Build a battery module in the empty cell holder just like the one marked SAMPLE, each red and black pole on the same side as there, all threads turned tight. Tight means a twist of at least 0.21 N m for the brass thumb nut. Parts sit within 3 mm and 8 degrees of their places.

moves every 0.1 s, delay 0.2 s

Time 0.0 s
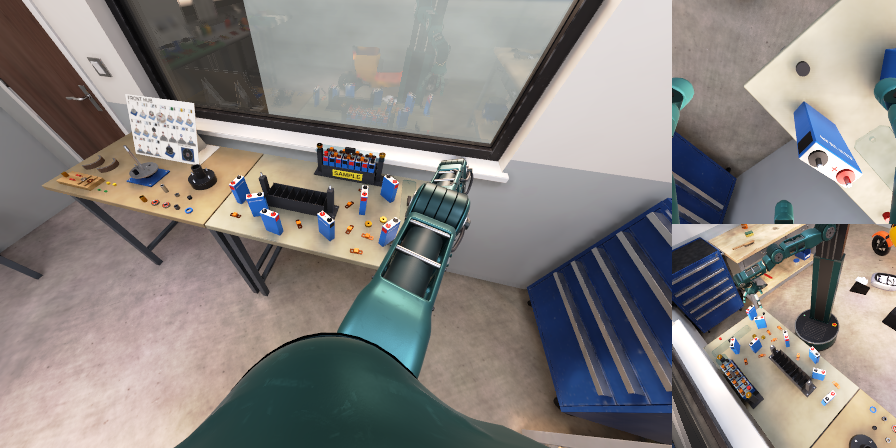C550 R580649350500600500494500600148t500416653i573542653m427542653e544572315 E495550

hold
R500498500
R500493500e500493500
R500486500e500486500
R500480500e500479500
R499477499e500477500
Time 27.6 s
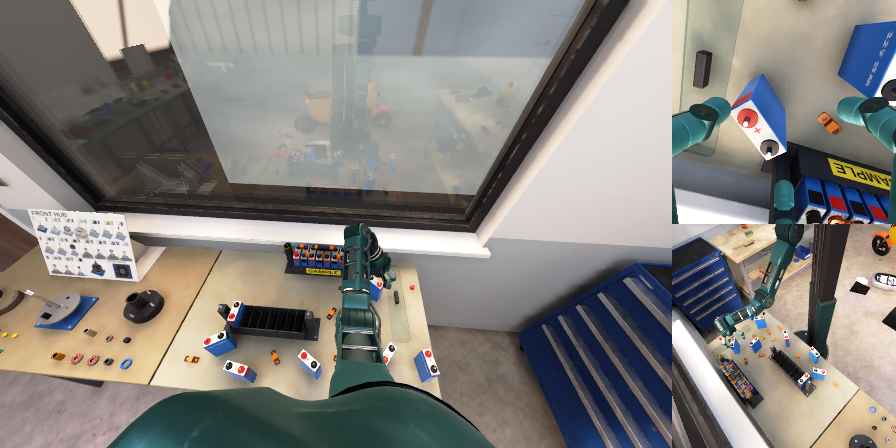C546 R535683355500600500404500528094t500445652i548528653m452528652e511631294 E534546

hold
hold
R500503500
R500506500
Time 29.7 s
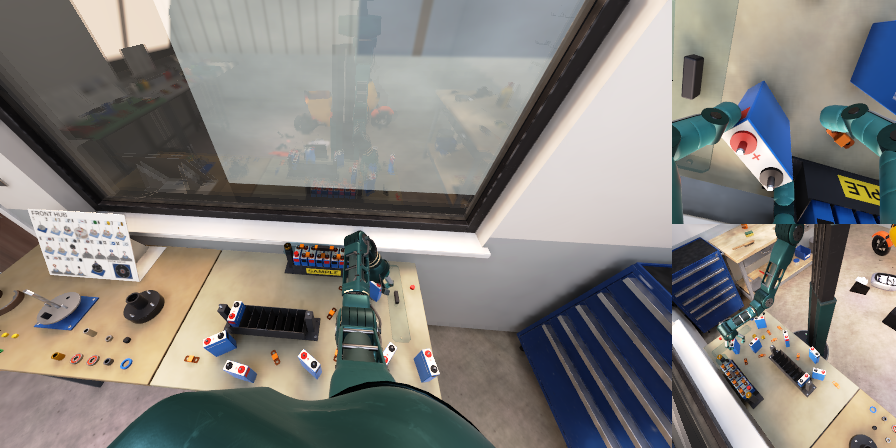C546 R535693355500600500404500528074t500453653i535520653m458524653e512630294 E534546

Ri478487489
Rt500533490i487493494m540477483
Ri497498501
Ri501500502
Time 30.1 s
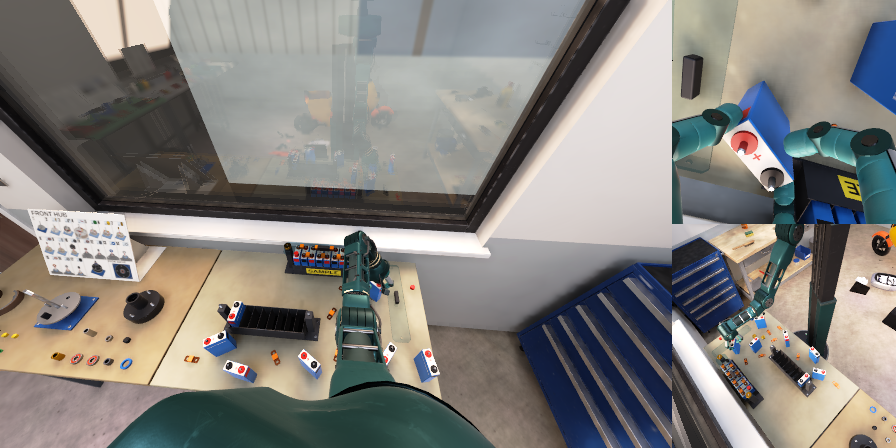C546 R535693355500600500404500528049t500455652i506504640m460523652e512630294 E534546

hold
R500497500
R500493500
R496487500500499501500
R490481500500495501500
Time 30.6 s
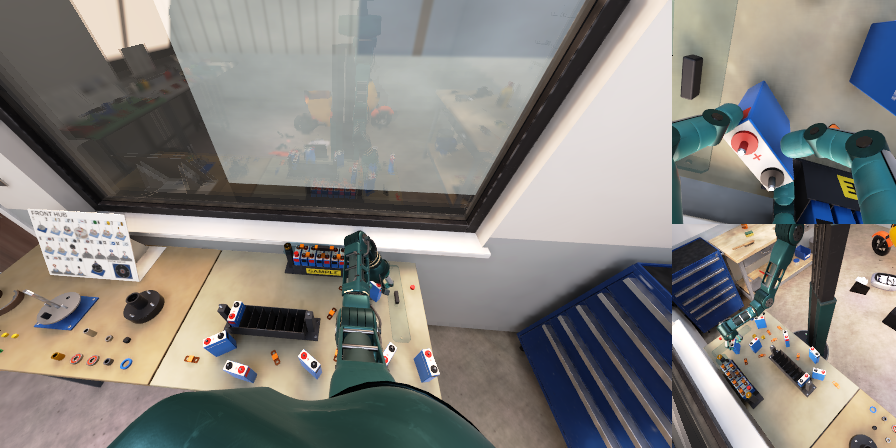C546 R535692355500600499404500528049t500455652i506503641m460523652e512631294 E534546

R479476498500488502500
R465477496499481504500
R453481494498475505500
R445485492499469506500
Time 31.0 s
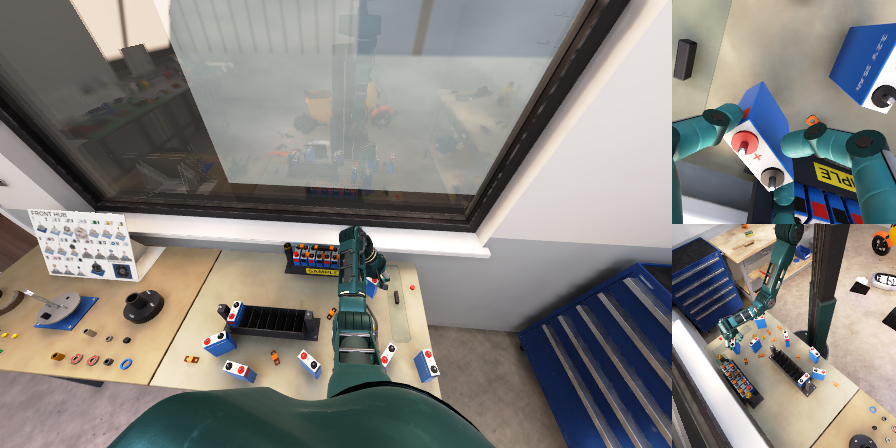C546 R528684354497600499401497516049t500455652i506503641m460523652e510632292 E534546

R442486490500466506500
R442487488501465506500
R442486487502463506500
R442486486503462505500
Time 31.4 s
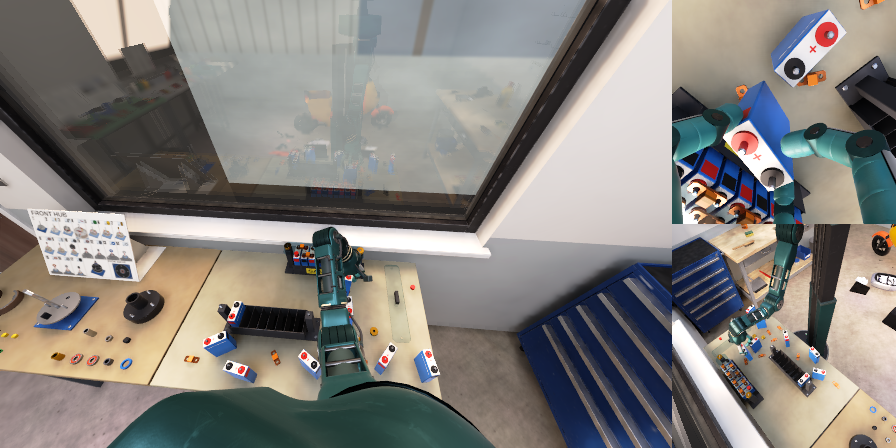C546 R504678351490599494406489469049t500455652i506503641m460523652e502636286 E534546

R443485486504462505500
R443485485505462505500
R443485483506461505500
R444484482507462505500
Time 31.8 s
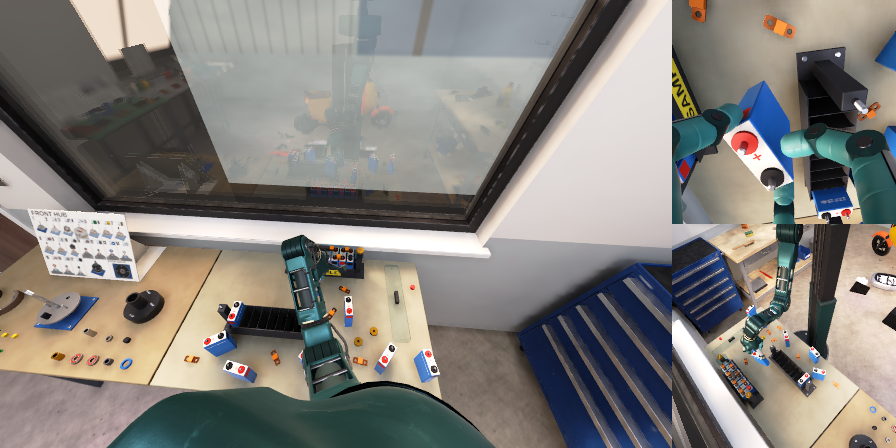C546 R478672345488599493440487421049t500455652i506503641m460523652e494640279 E534546

R444483481508462506500i499499500m541478483
R444483480509462506500m541478483
R449484480510465506500m541478483
R455485482510470505500m541478483
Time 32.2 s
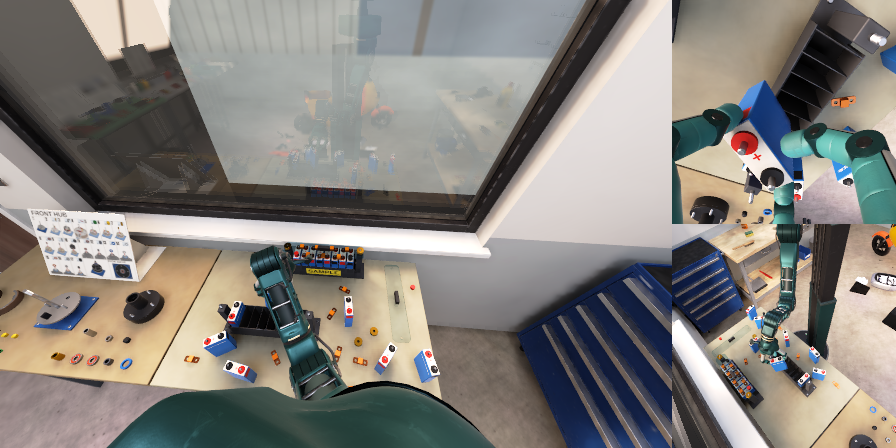C546 R453666338485599495495495400049t500455652i505503641m460523652e489641274 E534546

R465488486508477505500m541478483
R477491490505485504500m541478483
R488495495503492503500m541478483
R496497498m541478483
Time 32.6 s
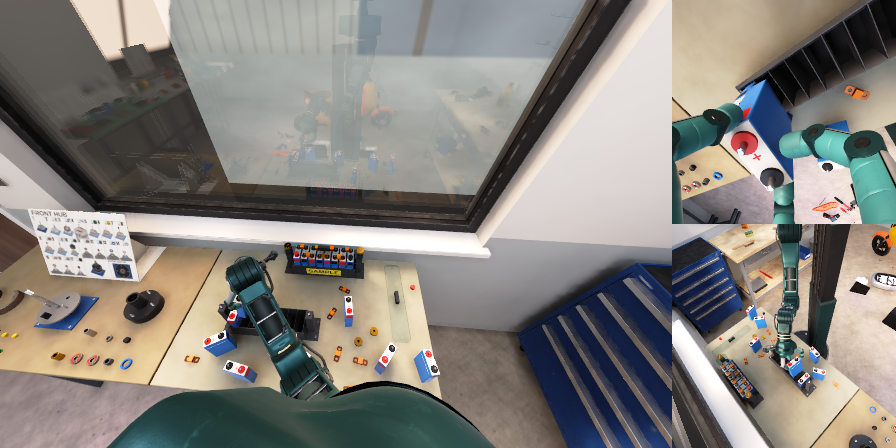C546 R435660331481598502536509407048t500455652i505503641m460523652e485642270 E534546

Rm541478483
Rm541478483
Rm541478483
R500501500m541479483
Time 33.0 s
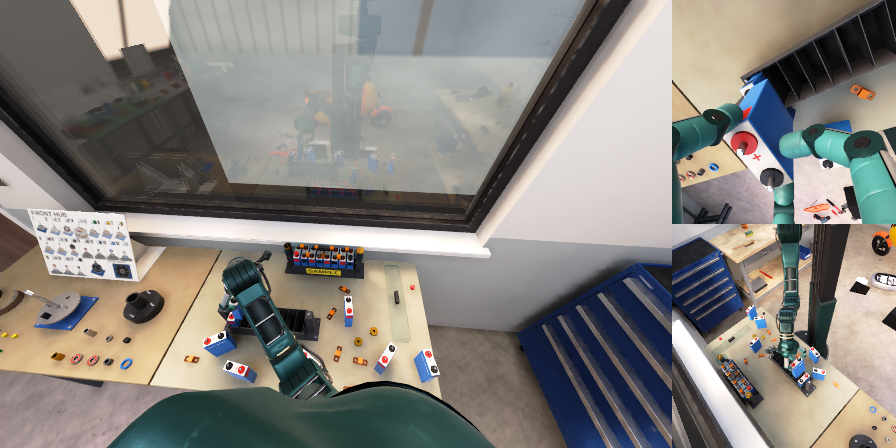C546 R432660330479598502540511409048t500455652i505503641m460523652e484642269 E534546

R499506501500499501500m541479483
R499512501499498500500m541479483
R499517500m541479483
R499521500m541479483
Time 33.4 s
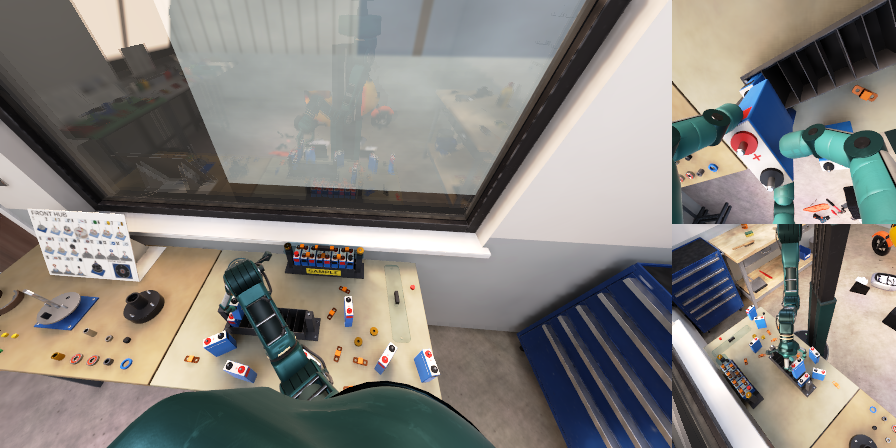C546 R432662331479598502541510409048t500455652i505503641m460523652e485642269 E534546

R498523499501500501500m541479483
R499520499m541479483
R500513499m541479483
R501507500m541479483
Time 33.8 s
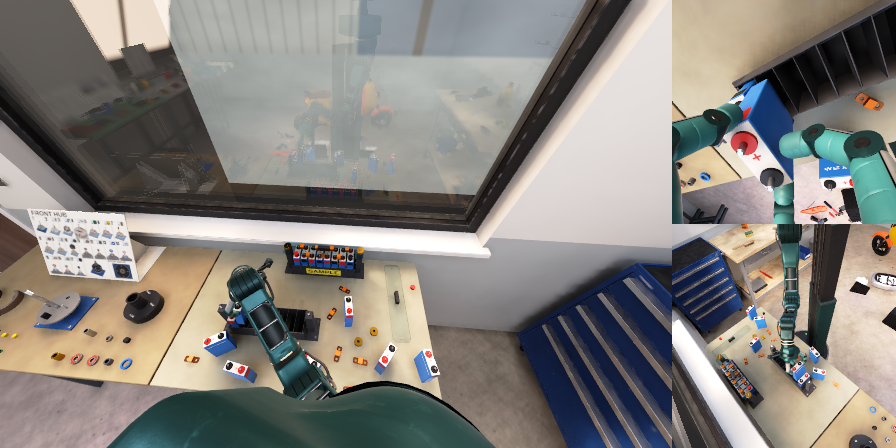C546 R431672330479598501542510410048t500455652i505503641m460523652e487644266 E534546

R501505500m541479483
R502504500m541479483
R503501500m541479483
R504500499m541479483
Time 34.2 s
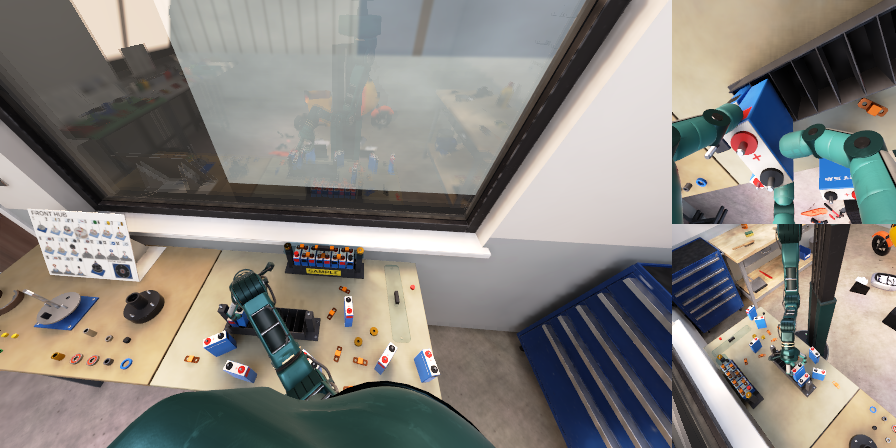C546 R431676331479598502542510410048t500455652i505503641m460523652e488645264 E534546

R504500499m541479483
R501502499500500498500m541479483
R494503500499500493500m542479483
R488505501499500488500m542479483
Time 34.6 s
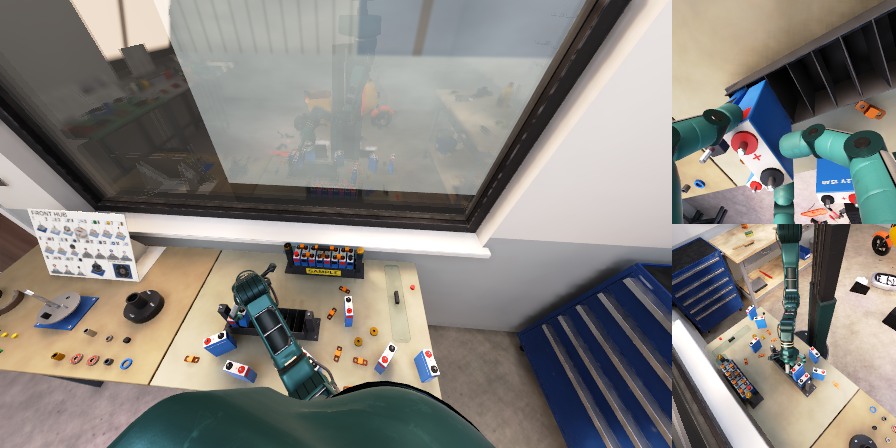C546 R433677331480598502541510410048t500455652i505503641m460523652e489645264 E534546

R484508501499500486500m542479483
R487512500499500489500m542480483
R494516500500500495500m542480483
R500518499500500499500m542480483
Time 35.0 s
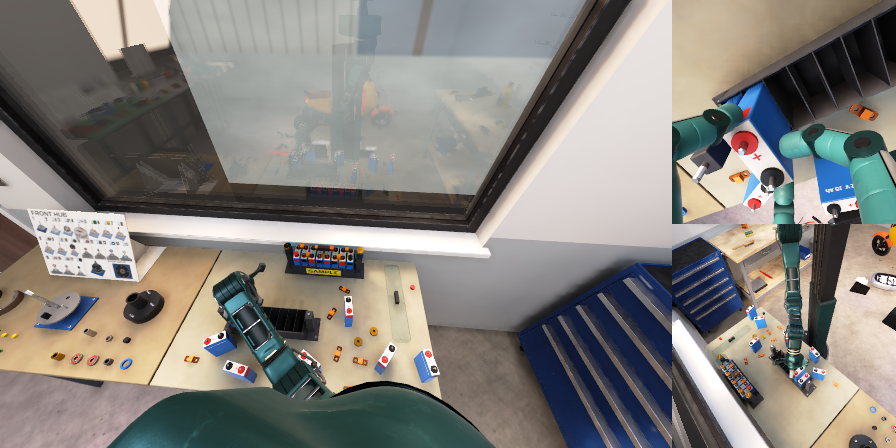C546 R428681331497600500543501410048t500455652i505503641m460523652e481642268 E534546

R502517499m542480483
R501514499m542480483
R500511499m542480483
R499506499m542480482
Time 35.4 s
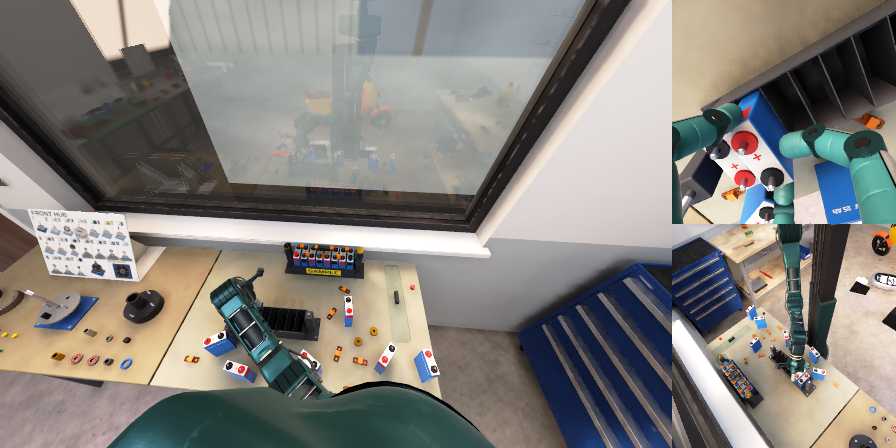C546 R427689331500600499542499409048t500455652i505503641m460523652e479641268 E534546

Rm542480482
Rm542480482
Rm542480483
Rm542480483
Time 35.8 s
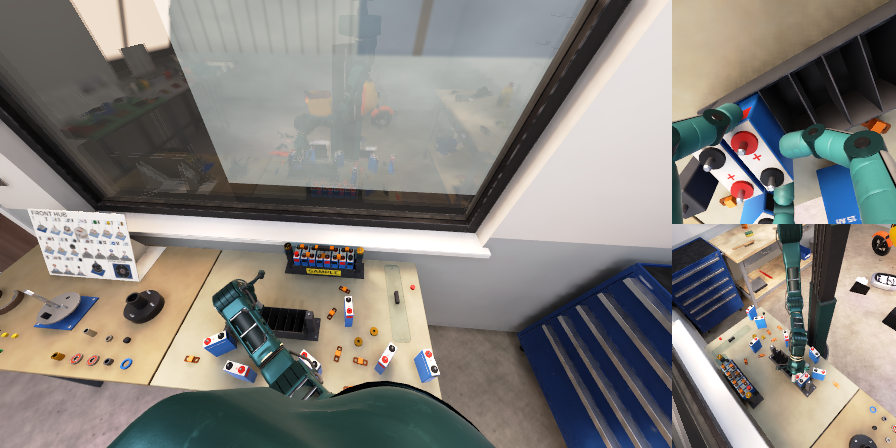C546 R427691331500600500542500409048t500455652i505503641m460523652e480641268 E534546

R500501500t500517497m523489495
Rt500499500m501500500
Ri501501500m499500500
Rt500499500m499501500
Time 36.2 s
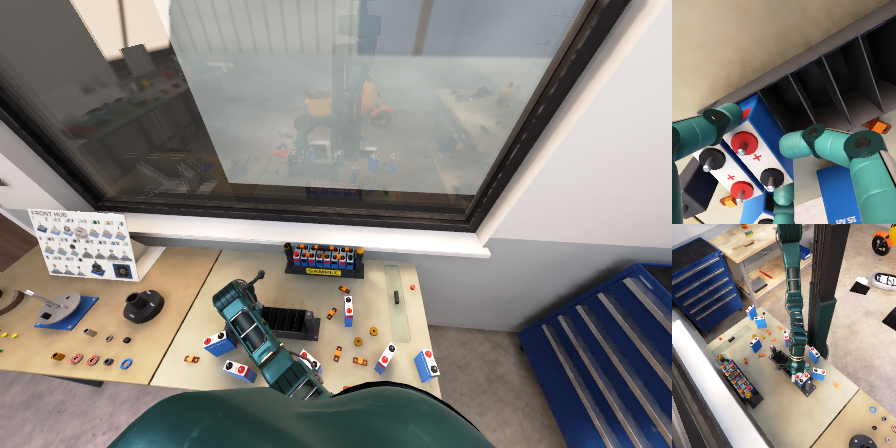C546 R427691331500600500543500409048t500455652i505503641m459523652e480641268 E534546

Rt500499500i503502501m499501500
R500500500t500498500i503502501m499501500
Rt500492500i517510507m494504500
Rt500488500i528516509m490506500
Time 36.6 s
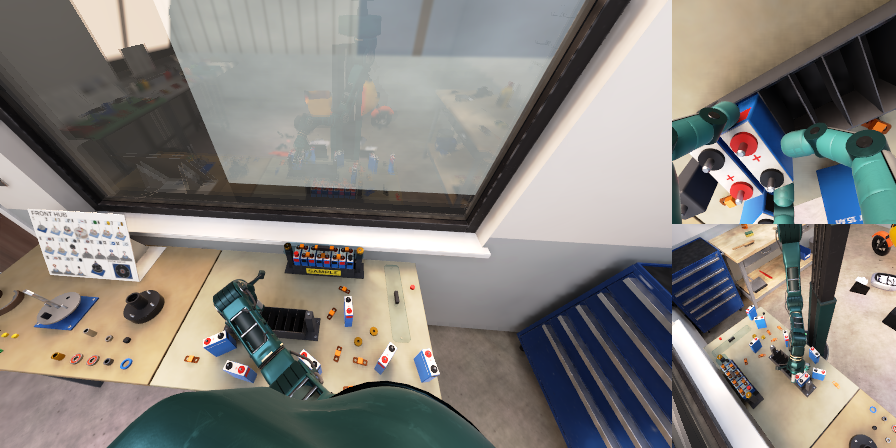C546 R427691331500600499542500409053t500452652i506503642m457525653e480641268 E534546

Rt500492500i532519509m493504500
Rt500499500i525514505m498501500
R500500500t500504500i515509502m503498500
Rt500505500i507504500m504498500
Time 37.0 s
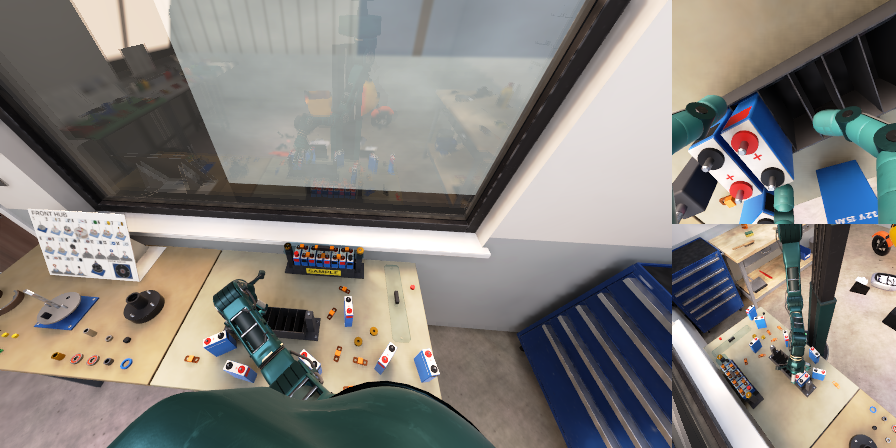C546 R427691331500600499542500409089t500442652i535520652m449530653e480641268 E534546

Rm504497500
Ri502501500
hold
hold
R500495500
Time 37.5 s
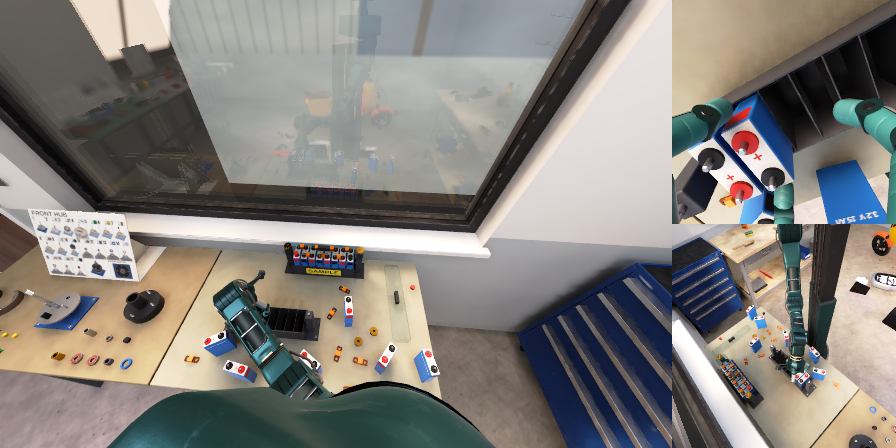C546 R427691331500600499542500409090t500447652i545526653m453527653e480641268 E534546

R501490500
R504484502499501500500
R511480504499503500500t500498500i502501500m498501500
R524480507498506501500
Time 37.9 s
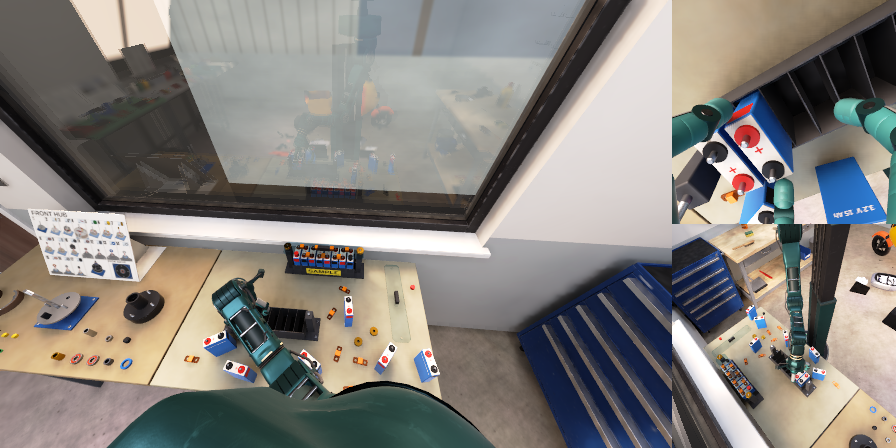C546 R427689331500600499542499409090t500447652i546526653m454527653e480641268 E534546

R538485510496509502500
R550491513495511504500
R558496513495514504500
R562499511495516504500
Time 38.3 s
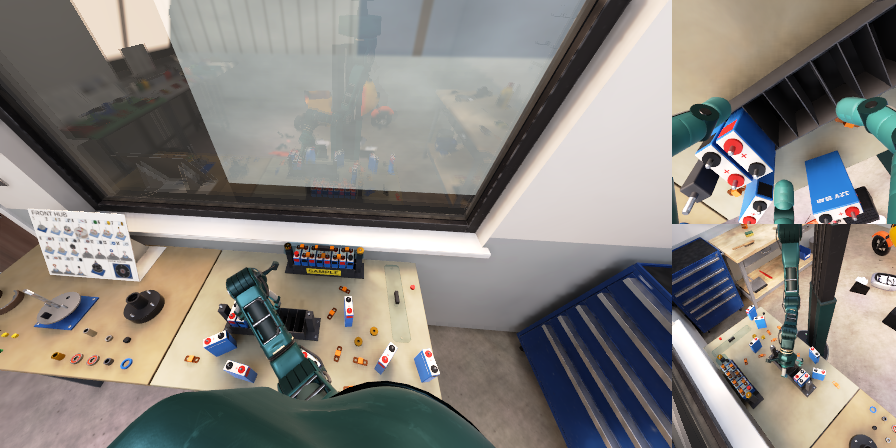C546 R440681335496600496532497405093t500445652i547527653m452528653e484642269 E534546

R563500509496518505500
R563501506496520506500
R564501503496522506500
R564501499496523506500
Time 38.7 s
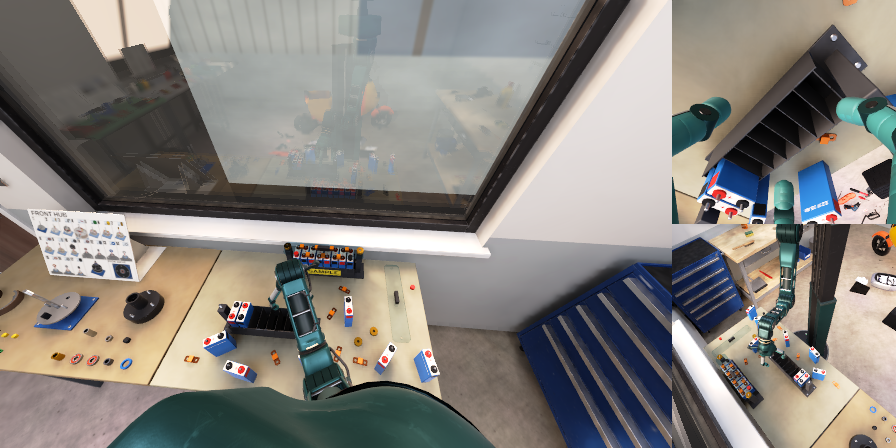C546 R467680338486599491508492401094t500445652i547527653m452528653e495645268 E534546

R563502496496525507500
R557502494497524507500
R547501494499520505500
R533501496499514503500
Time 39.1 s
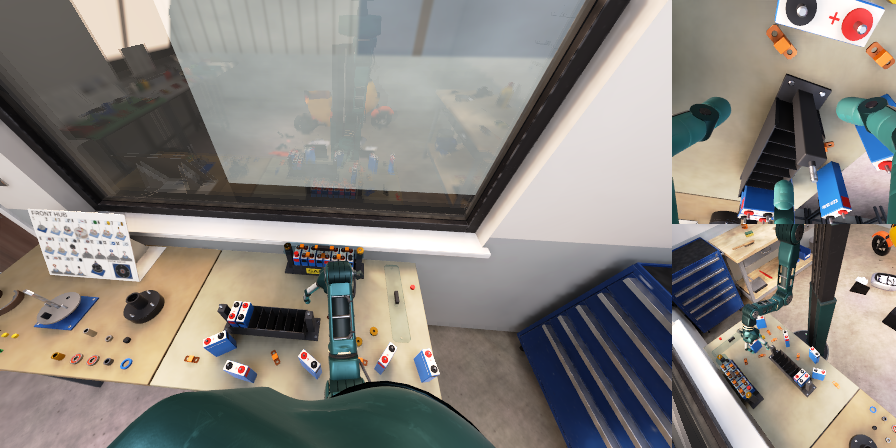C546 R494681337471596493473485405094t500445652i547527653m452528653e505647263 E534546

R520501497499509502500
R509500499500505501500
R502500500
hold
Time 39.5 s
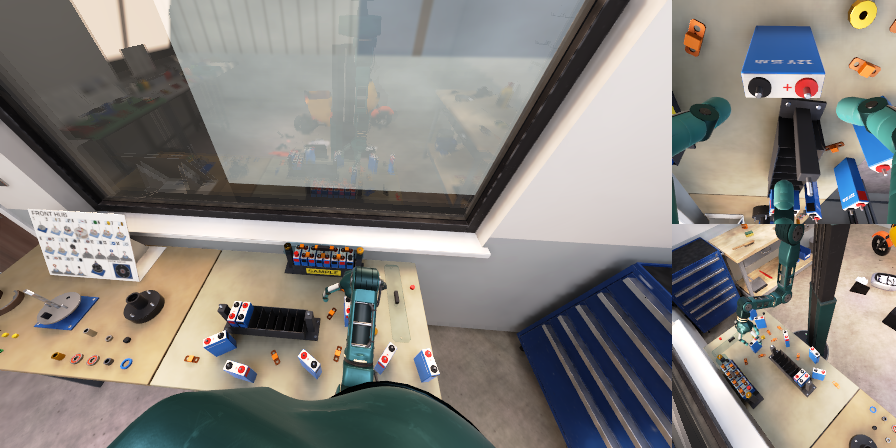C546 R507681335465594499456482412094t500445652i547527653m452528653e510648260 E534546

hold
R500502500
R500505500
R500511500
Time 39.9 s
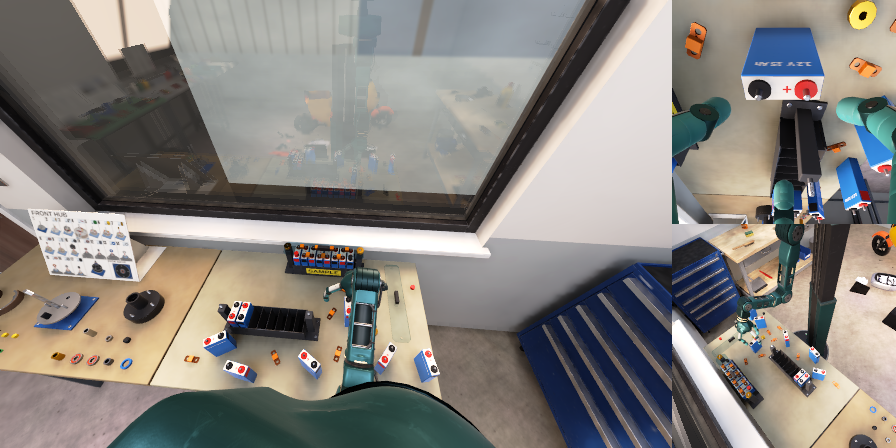C546 R507681335465594499455483412094t500445652i547527653m452528653e510648260 E534546

R500515501
R500516500500500499500
R500515500
R499511500
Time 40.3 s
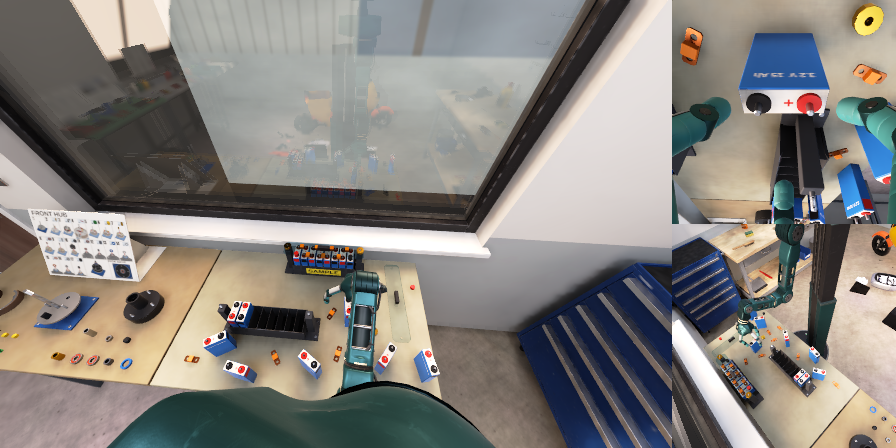C546 R508686335465594499455482412094t500445652i547527653m452528653e510648259 E534546

R500507500
hold
R500501500
hold
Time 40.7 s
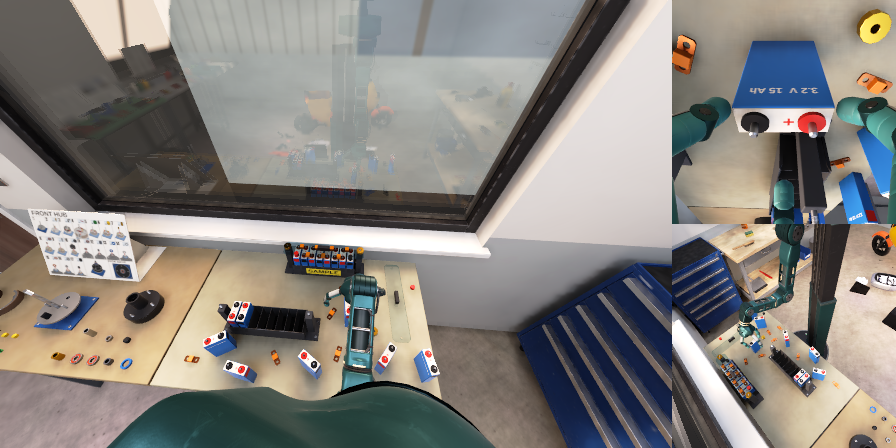C546 R507691335466594499455483412094t500445652i547527653m452528653e509649257 E534546

Rt500506500i495497500m504497500
Rt500511500i491495500m509495500
Rt500512500i490494500m510494500
Rt500512500i490494500m510494500
Rt500498500i501500500m511494500
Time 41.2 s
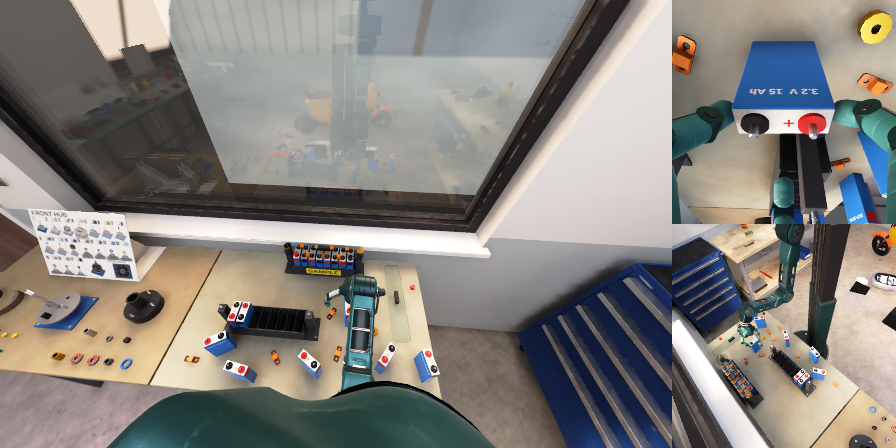C546 R507691335466594499455483412081t500451653i542524653m457525653e509649257 E534546

Rt500506498i492495498m506496498
Rt500518496i477487494m517490494
Rt500530492i465480487m527484487
Rt500531491i463478485m526485487
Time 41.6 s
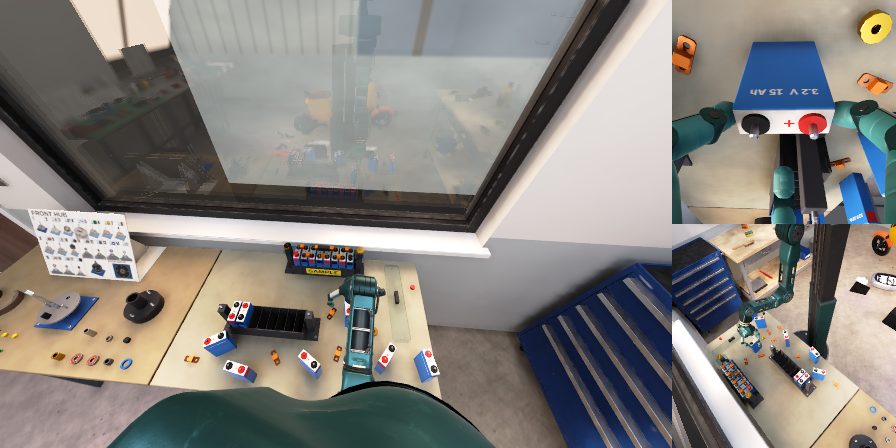C546 R507691335466594499455483412071t500452652i541524653m468518652e509649257 E534546

Rt500534489i460477482m518489490
Ri460477483m506496498
Rm500500502
Rm498501503
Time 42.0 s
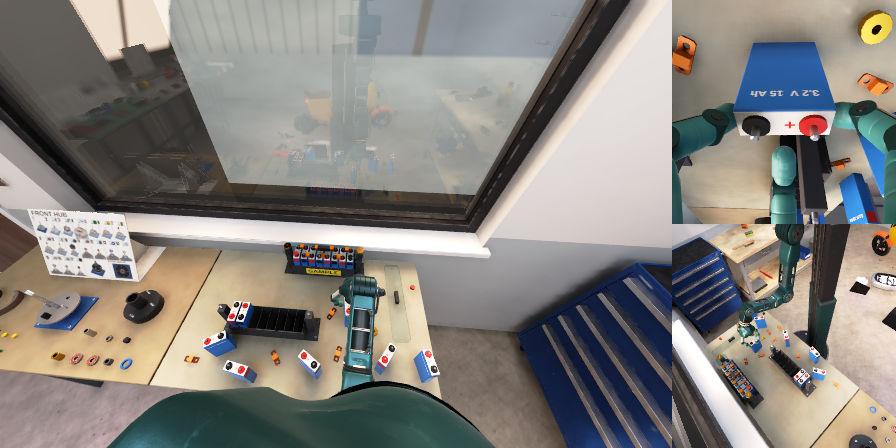C546 R507691335466594499455483412048t500455652i540523652m495503639e509649257 E534546

hold
hold
Rm501500500
R500498499
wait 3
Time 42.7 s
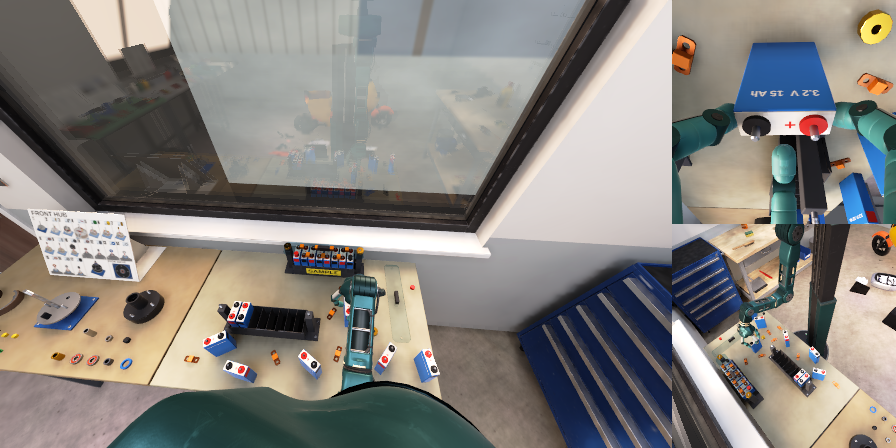C546 R507691335466594499455483412049t500455652i540523652m495503642e509649257 E534546

R501494501
R499489501
R494481502501499500500
R486473504
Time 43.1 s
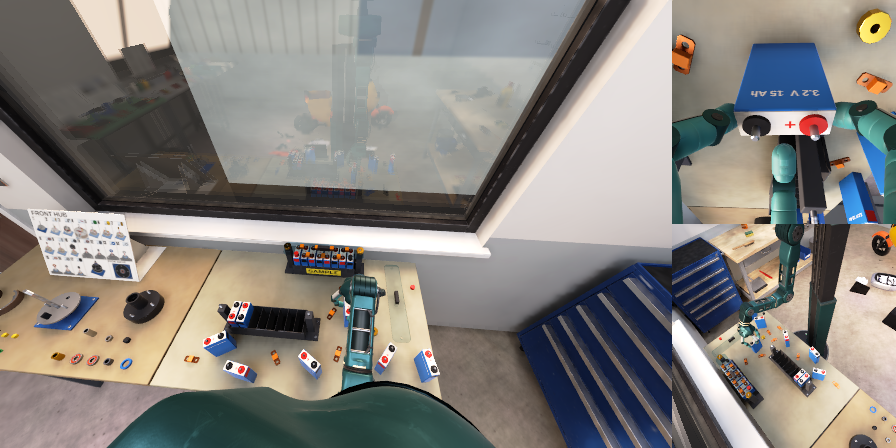C546 R507690335466594499455483412048t500455652i540523652m495503641e509649257 E534546

R474468506502498501500
R463469508503497501500
R452470508503497502500
R446472507503498503500
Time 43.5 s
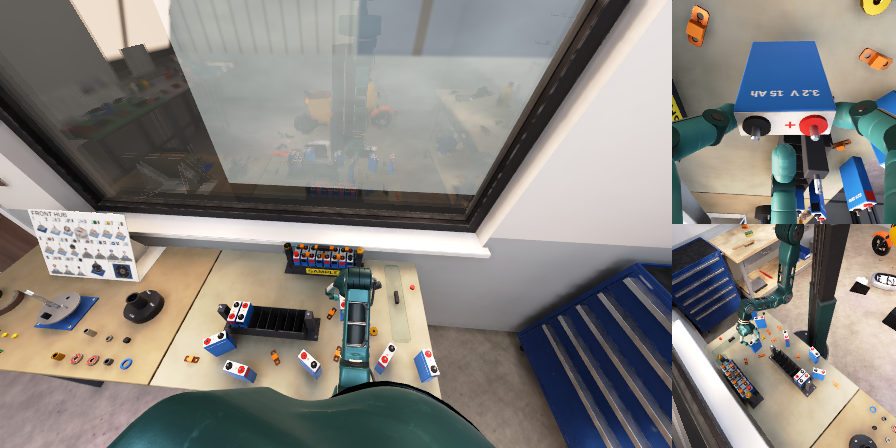C546 R501680337465594500457484411048t500455652i540523652m495503641e508648260 E534546

R443475504503499504500
R441477499502501505500
R441479494500503506500
R441482490498504506500
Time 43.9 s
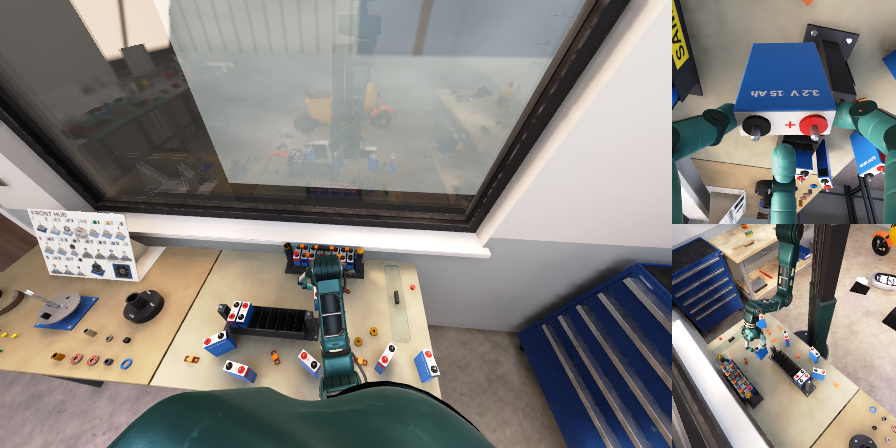C546 R478668341462592504460487409048t500455652i540523652m495503641e502646266 E534546

R441484485496505506500
R443485483496506507500
R449487484496506506500
R457489485497506505500
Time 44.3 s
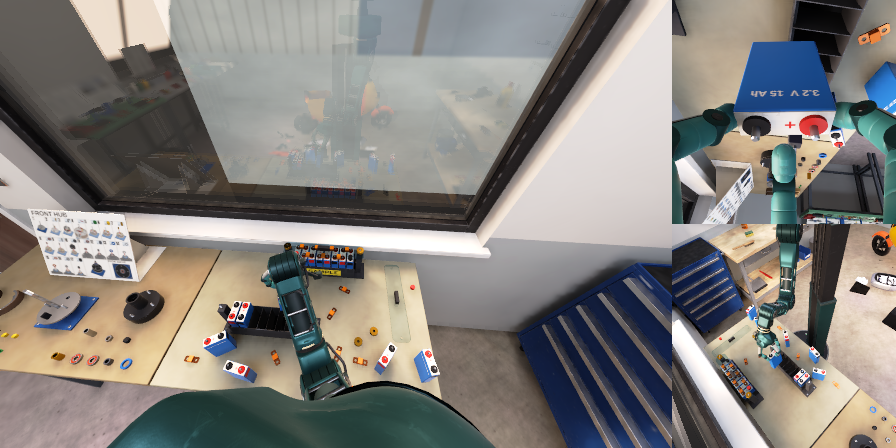C546 R451660337454589504456481412048t500455652i540523652m495503641e492644270 E534546

R470491489498504503500
R482494492499502502500i459478483
R492496496i459478483
Ri459478483
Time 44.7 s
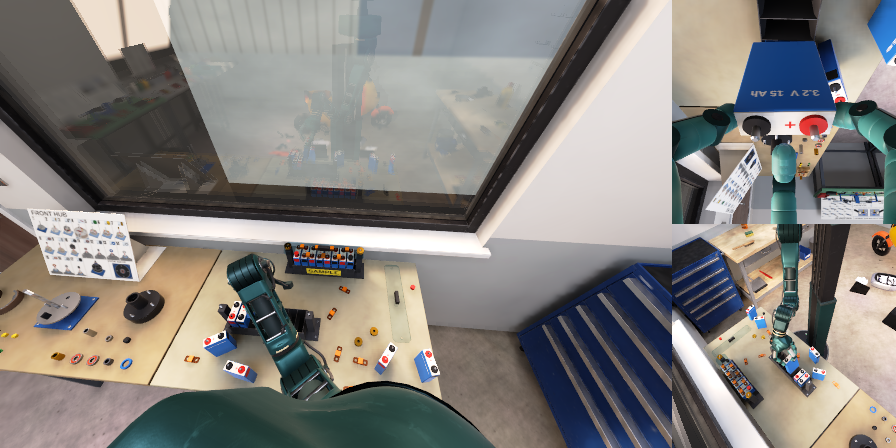C546 R432656331448585505450474417048t500455652i540523652m495503641e484641271 E534546

Ri459478483
Ri459478483
Ri459478483
Ri459478483
